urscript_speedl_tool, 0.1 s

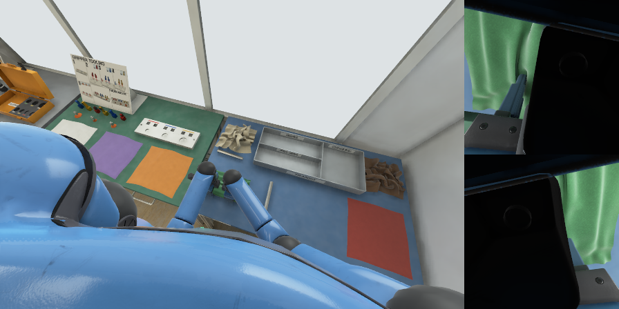R -1 881 280, 0 100 0, 32 0 95, 49. L -104 881 317, 0 100 0, -32 1 -95, 50. Base. Camera 896, 0 86 51, 100 0 0

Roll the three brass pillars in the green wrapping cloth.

speedl(in_tool([0.003, 0.000, -0.003, 0.04, -0.01, -0.05]), a=5) # right
rq_move(148) # right
speedl(in_tool([0.000, 0.000, 0.000, 0.00, 0.00, 0.00]), a=5) # left
rq_move(147) # left
set_base([0.000, 0.000, 0.00])
